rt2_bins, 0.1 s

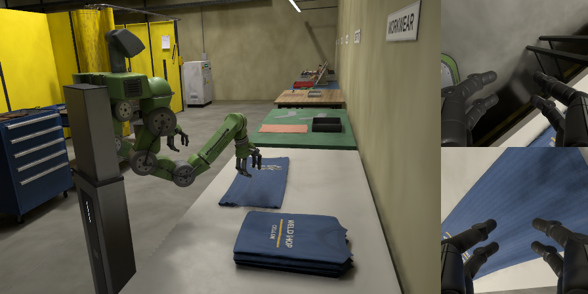R 473 -290 921, 34 0 -94, -94 0 -34, 47, tips 18 -31 147, 18 32 146, -18 32 146, -18 -31 146. L 472 298 921, 35 0 -94, 94 0 35, 47, tips 19 31 147, 18 -32 146, -18 -31 146, -18 31 146. Base. Camera -523 -1306 1448, 60 75 -28, 77 -64 -5

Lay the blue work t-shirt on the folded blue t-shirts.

0 128 128 128 128 128 128 157 128 127 128 128 128 128 128 128 128 128 126 128 129 127 128 128 128 128 156 128 129 128 128 127 128 128 126 128 128 130 128 128 128 128
